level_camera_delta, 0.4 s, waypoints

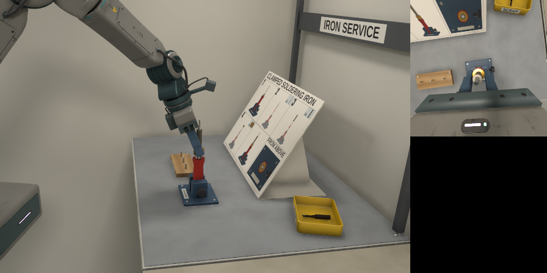R -6 370 950, 38 92 5, 13 0 -99, 26. Camera 504, 1 33 94, 100 -3 0

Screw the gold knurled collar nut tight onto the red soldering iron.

R501501502500608500474
